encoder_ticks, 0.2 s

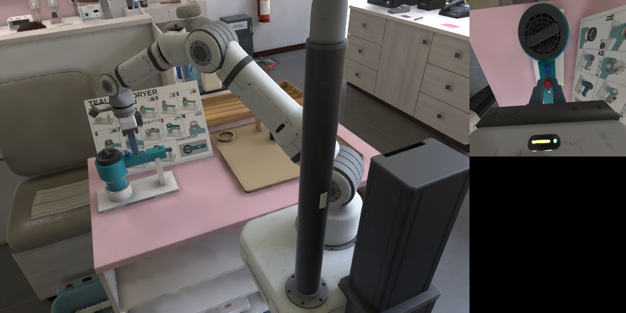R joints -38 43 74 0 64 -51, 570 396 181, -1 -1 -100, 100 -2 -1, 17. Torso joints 562. Base. Camera -456 427 771, 78 -28 -56, -38 -92 -6
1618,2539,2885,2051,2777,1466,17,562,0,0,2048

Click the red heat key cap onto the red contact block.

1618,2545,2890,2051,2766,1466,0,562,0,0,2048
